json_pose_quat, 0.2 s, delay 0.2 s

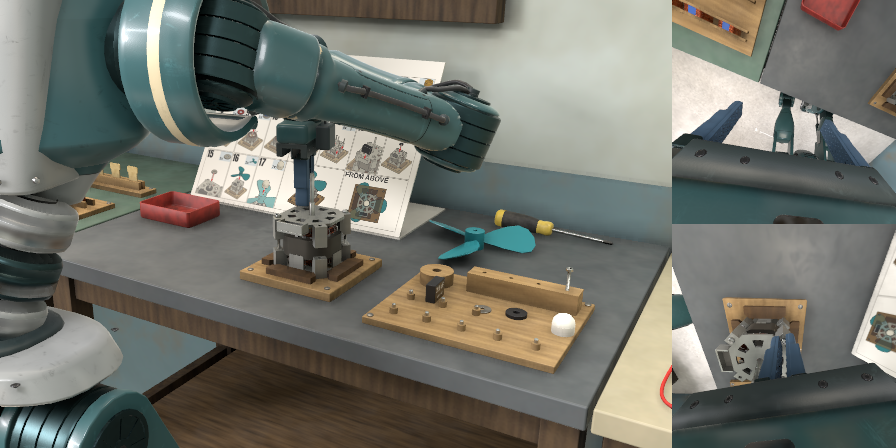R 419 -160 106, 0 -1 -100, 100 8 0, 7. L 320 200 245, 0 0 -100, 0 -100 0, 110. Base. Camera -601 -594 435, 89 33 -32, 35 -93 1
{"right": {"position": [0.419, -0.160, 0.106], "rotation": [0.005, 0.678, 0.735, -0.004], "gripper": 0.007}, "left": {"position": [0.320, 0.200, 0.245], "rotation": [0.000, 1.000, 0.000, 0.000], "gripper": 0.110}, "base": [0.000, 0.000, 0.000]}

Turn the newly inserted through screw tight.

{"right": {"rotation": [0.005, 0.685, 0.729, -0.004], "gripper": 0.017}}
